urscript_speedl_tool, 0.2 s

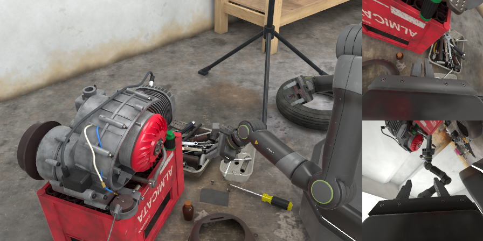R 391 802 1279, -63 -23 -74, 38 74 -56, 58. L 62 856 1007, -58 73 37, 23 -29 93, 8. Camera 1117, -2 58 82, 100 4 0

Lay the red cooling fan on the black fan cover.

speedl(in_tool([0.000, 0.000, 0.000, 0.00, 0.00, 0.00]), a=5) # right
rq_move(120) # right
speedl(in_tool([0.188, -0.098, -0.125, -0.11, 0.73, -0.01]), a=5) # left
rq_move(234) # left
